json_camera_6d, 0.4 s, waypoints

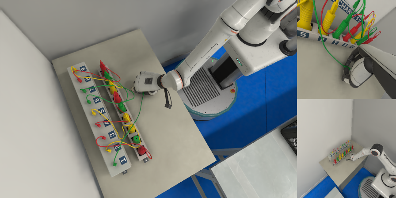R -29 -35 950, -8 21 97, -98 -20 -3, 0, tips 24 53 154, 27 80 156, 9 63 90, -14 59 81, -31 59 73. Base. Camera 891, 7 -31 -95
{"arm": {"position": [-0.029, -0.035, 0.950], "rotation": [-0.183, 0.957, -0.225, -0.980, -0.195, -0.034], "gripper": 0.000, "thumb": [0.024, 0.053, 0.154], "index": [0.027, 0.080, 0.156], "middle": [0.009, 0.063, 0.090], "ring": [-0.014, 0.059, 0.081], "little": [-0.031, 0.059, 0.073]}, "base": [0.000, 0.000, 0.000]}

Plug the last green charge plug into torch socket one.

{"arm": {"position": [-0.029, -0.022, 0.912], "rotation": [-0.339, 0.874, -0.349, -0.918, -0.388, -0.078], "gripper": 0.000, "thumb": [0.028, 0.074, 0.142], "index": [0.030, 0.060, 0.144], "middle": [0.009, 0.064, 0.089], "ring": [-0.014, 0.061, 0.079], "little": [-0.030, 0.059, 0.073]}, "base": [0.000, 0.000, -0.001]}
